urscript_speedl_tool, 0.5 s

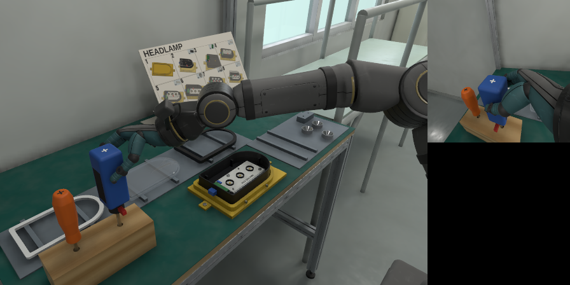R -178 313 434, -55 62 -56, -71 0 71, 35, tips 14 14 105, 20 62 105, 5 62 105. Base. Camera 507, 0 51 86, 100 -1 0

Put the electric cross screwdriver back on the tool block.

speedl(in_tool([-0.009, -0.001, 0.008, 0.00, 0.00, 0.00]), a=5)
rq_move(190)
set_thumb([0.000, 0.000, 0.000])
set_index([0.000, 0.000, 0.000])
set_middle([0.000, 0.000, 0.000])
set_base([0.000, 0.000, 0.000])
